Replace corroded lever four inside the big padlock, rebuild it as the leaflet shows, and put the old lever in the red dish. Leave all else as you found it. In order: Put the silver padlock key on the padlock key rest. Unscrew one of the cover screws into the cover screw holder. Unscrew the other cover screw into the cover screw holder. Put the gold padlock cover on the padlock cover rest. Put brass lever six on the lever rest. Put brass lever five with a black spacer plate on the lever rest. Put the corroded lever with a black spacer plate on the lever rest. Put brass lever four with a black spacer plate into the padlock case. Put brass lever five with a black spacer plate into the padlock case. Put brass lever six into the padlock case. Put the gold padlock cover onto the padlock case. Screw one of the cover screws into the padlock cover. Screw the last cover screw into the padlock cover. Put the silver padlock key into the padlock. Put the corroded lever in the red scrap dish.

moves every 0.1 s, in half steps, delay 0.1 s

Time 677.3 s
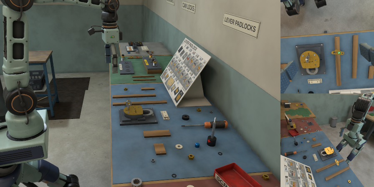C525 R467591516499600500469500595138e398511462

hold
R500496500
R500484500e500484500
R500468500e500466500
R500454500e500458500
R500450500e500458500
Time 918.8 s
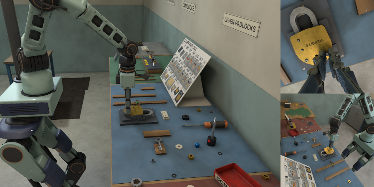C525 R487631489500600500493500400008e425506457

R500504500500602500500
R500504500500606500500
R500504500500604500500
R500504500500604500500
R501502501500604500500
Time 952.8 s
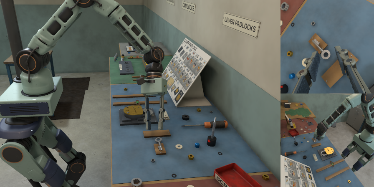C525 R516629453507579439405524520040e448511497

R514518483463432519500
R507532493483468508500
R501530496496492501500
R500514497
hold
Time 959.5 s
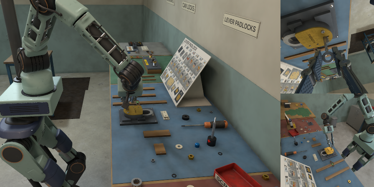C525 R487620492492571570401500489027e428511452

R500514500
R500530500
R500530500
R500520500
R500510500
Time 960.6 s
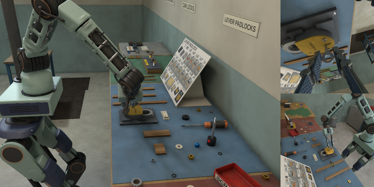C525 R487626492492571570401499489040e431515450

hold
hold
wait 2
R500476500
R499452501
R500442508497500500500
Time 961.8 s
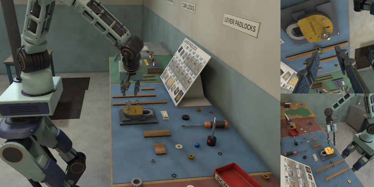C525 R489613500495590542401500488040e422497474

R512500555438498491500
R512500555438500491500
R512500555438500491500
R513498557438498491500
R512498555436500492500
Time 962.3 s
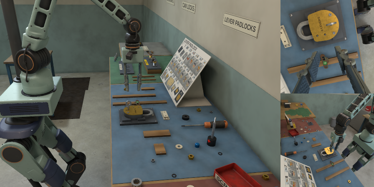C525 R492613515502599484401500486040e423494499

R513500554436500492500
R513504554438498491500
R512508550439498489500
R508522540453500492500
R505542528470500495500
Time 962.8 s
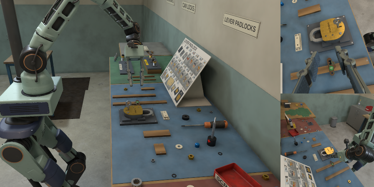C525 R496615529510575434401500485040e440508525

R501564513
R500580506497500500500
R500574500
R499558501
R499530501e513516499
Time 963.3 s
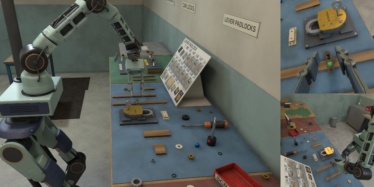C525 R496634531510570430401500486040e448521534

R500510500
hold
hold
R500512500500498500492
R500522497
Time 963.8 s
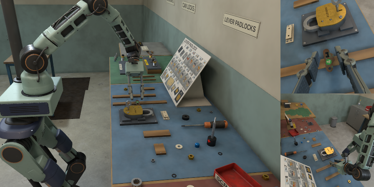C525 R496635531511571430401500485039e449522533

R499522499
R500514500
hold
hold
R500502500501500501490
hold
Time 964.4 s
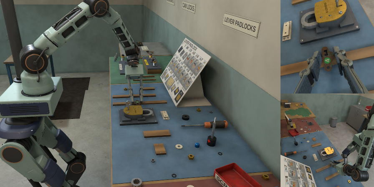C525 R496638531511570430401500485032e450524534

hold
hold
R500498500
R500484500
R500462500
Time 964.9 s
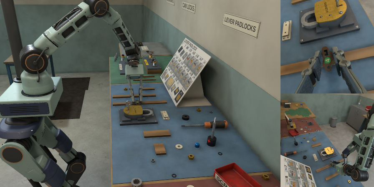C525 R496637531510571430401499485026e450523533

R499432499
R500410497
R503400497
R504402493
R512414483
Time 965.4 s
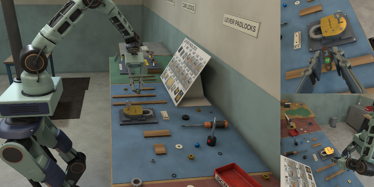C525 R496616530510571431401499485026e441510527

R520428472
R529444458497496500500
R536460448499488499500
R543474438499484499500
R551484429499484499500
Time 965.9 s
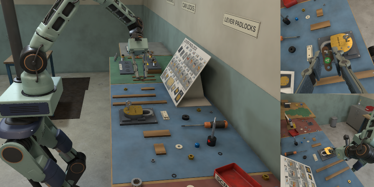C525 R503600520514571431402499479026e435504519

R558492419500486500500
R561498416500486500500
R561500416499484499500
R562500415499482499500
R559500415501484499500
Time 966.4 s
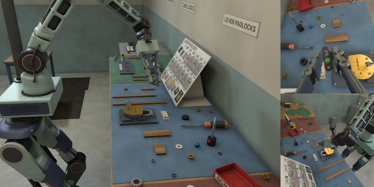C525 R519598497524571433406499466026e436502509

R561500413501484499500
R562498415500484497500
R561500416499484499500e513506459
R562500415499484499500
R562500415500484497500
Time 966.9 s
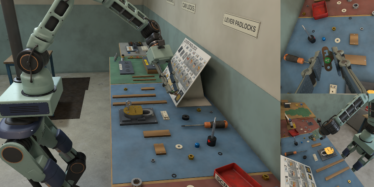C525 R536599473533571438412499452026e440504499

R562500415501484499500
R562500415500484500500
R562500415499484499500
R561500416500484497500
R561500416500484497500
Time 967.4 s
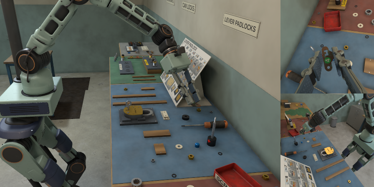C525 R553599449542571443420499440026e446509487

R561500416499484499500
R556508423499484499500
R551518431500484497500
R542532443500486497500
R535542455500488497500
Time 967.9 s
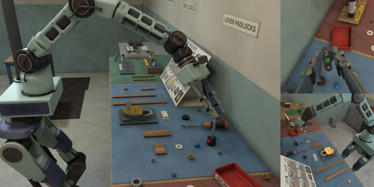C525 R568601428550571450430499429026e452520473

R527552468
R520560478500498500500
R513570487
R507572493
R503566497
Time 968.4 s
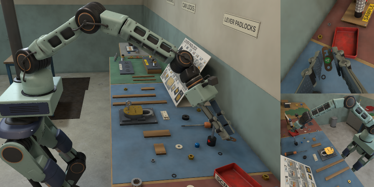C525 R573618421552571452433500426026e459532470

R500554500
R499530501
R499510501
hold
hold
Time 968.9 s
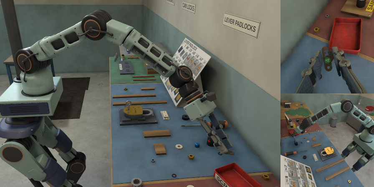C525 R573627420552571452433500426026e461535471

B500499500
B500495500
B500489500
B500482500
B500475500
